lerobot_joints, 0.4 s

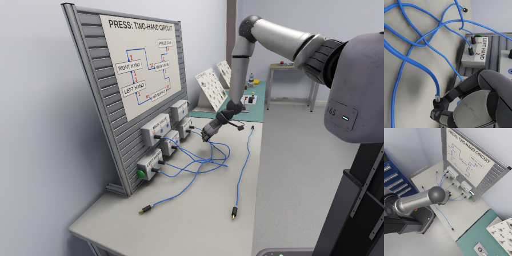R joints 131 42 -18 119 -45 41 -59, 427 -336 65, 39 -41 -83, 72 69 0, 2, tips 14 29 104, 13 49 106, 6 38 52, -8 36 47. Torso joints 823. Base. Camera 437 380 479, 6 -90 -44, -100 -3 -8
{"j1.pos": 130.6, "j2.pos": 42.4, "j3.pos": -18.5, "j4.pos": 119.3, "j5.pos": -44.7, "j6.pos": 41.3, "j7.pos": -58.5, "grip.pos": 2, "thumb_x.pos": 14.5, "thumb_y.pos": 28.7, "thumb_z.pos": 104.0, "index_x.pos": 13.2, "index_y.pos": 48.7, "index_z.pos": 105.6, "middle_x.pos": 5.6, "middle_y.pos": 38.0, "middle_z.pos": 52.2, "ring_x.pos": -8.4, "ring_y.pos": 36.3, "ring_z.pos": 47.0, "t1.pos": 823.5, "forward.pos": 0.0, "left.pos": 0.0, "turn_left.pos": 0.0}

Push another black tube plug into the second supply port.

{"j1.pos": 121.4, "j2.pos": 43.0, "j3.pos": -6.8, "j4.pos": 95.8, "j5.pos": -92.2, "j6.pos": 31.4, "j7.pos": -25.4, "grip.pos": 0, "thumb_x.pos": 16.6, "thumb_y.pos": 52.9, "thumb_z.pos": 93.2, "index_x.pos": 18.0, "index_y.pos": 25.3, "index_z.pos": 94.2, "middle_x.pos": 5.6, "middle_y.pos": 37.5, "middle_z.pos": 52.9, "ring_x.pos": -8.4, "ring_y.pos": 36.2, "ring_z.pos": 47.1, "t1.pos": 823.5, "forward.pos": 0.0, "left.pos": -0.1, "turn_left.pos": 0.0}
